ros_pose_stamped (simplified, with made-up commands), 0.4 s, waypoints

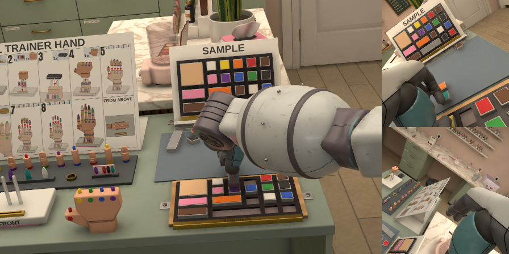R 647 -249 465, 0 0 -100, 100 0 0, 119, tips 21 -14 152, 30 130 154, 6 130 155. L 667 117 -19, 0 -13 -99, -2 99 -13, 13, tips 24 -34 133, 26 -82 136, 8 -54 93. Camera 718 1156 628, 2 -89 -45, -100 2 -10
right_pose: {position: {x: 0.6465, y: -0.2495, z: 0.4652}, orientation: {x: -0.707, y: -0.707, z: 0.001, w: 0.001}}
right_gripper: {position: 0.1190}
right_thumb: {thumb_x: 0.0213, thumb_y: -0.0136, thumb_z: 0.1519}
right_index: {index_x: 0.0300, index_y: 0.1296, index_z: 0.1536}
right_middle: {middle_x: 0.0057, middle_y: 0.1302, middle_z: 0.1545}
left_pose: {position: {x: 0.6669, y: 0.1174, z: -0.0189}, orientation: {x: -0.008, y: 0.998, z: -0.066, w: 0.001}}
left_gripper: {position: 0.0132}
left_thumb: {thumb_x: 0.0239, thumb_y: -0.0343, thumb_z: 0.1334}
left_index: {index_x: 0.0256, index_y: -0.0817, index_z: 0.1357}
left_middle: {middle_x: 0.0083, middle_y: -0.0542, middle_z: 0.0927}

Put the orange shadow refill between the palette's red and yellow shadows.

right_pose: {position: {x: 0.6468, y: -0.2496, z: 0.4659}, orientation: {x: -0.707, y: -0.707, z: 0.000, w: 0.001}}
left_pose: {position: {x: 0.6651, y: 0.0731, z: -0.0048}, orientation: {x: -0.019, y: 0.999, z: -0.030, w: -0.002}}
left_gripper: {position: 0.0141}
left_thumb: {thumb_x: 0.0245, thumb_y: -0.0339, thumb_z: 0.1333}
left_index: {index_x: 0.0254, index_y: -0.0815, index_z: 0.1356}
left_middle: {middle_x: 0.0088, middle_y: -0.0543, middle_z: 0.0928}
